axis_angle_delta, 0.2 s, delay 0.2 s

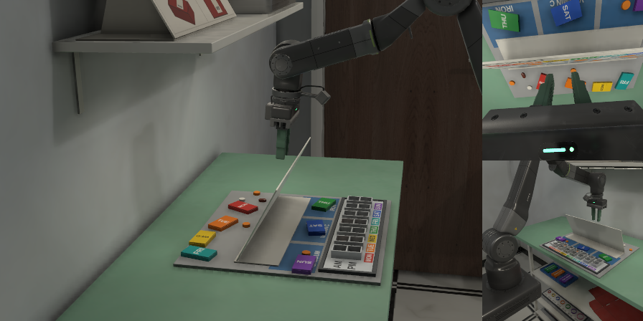R 641 -66 193, 8 0 -100, 2 100 0, 27. Base. Camera 350 1448 645, 24 -93 -29, -97 -24 -3

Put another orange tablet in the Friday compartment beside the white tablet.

position: 5.9 2.1 -9.3; rotation: 0.00 1.00 0.08 7.5
base: 0.0 0.0 0.0
